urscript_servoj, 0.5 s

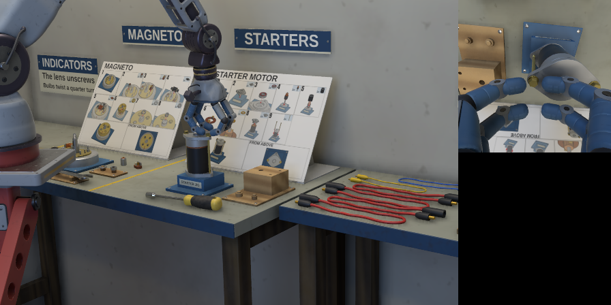R joints 41 41 106 4 28 -111, 627 -369 150, 10 -4 -99, 39 92 0, 16, tips 18 -16 130, 18 16 131, -18 15 130, -18 -16 130. Torso joints 555. Base. Camera -1269 -725 573, 96 16 -24, 15 -99 -4
servoj([0.7136, 0.7107, 1.8452, 0.0692, 0.4849, -1.9456])
rq_move(222)
set_thumb([0.018, -0.016, 0.130])
set_index([0.018, 0.016, 0.131])
set_middle([-0.018, 0.015, 0.130])
set_ring([-0.018, -0.016, 0.130])
set_torso([0.555])
set_base([0.000, 0.000, 0.0000])

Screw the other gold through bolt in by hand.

servoj([0.7180, 0.7143, 1.8396, 0.1195, 0.5000, -2.2477])
set_thumb([0.018, -0.017, 0.130])
set_index([0.018, 0.016, 0.130])
set_ring([-0.018, -0.016, 0.131])
set_base([0.000, 0.000, 0.0002])
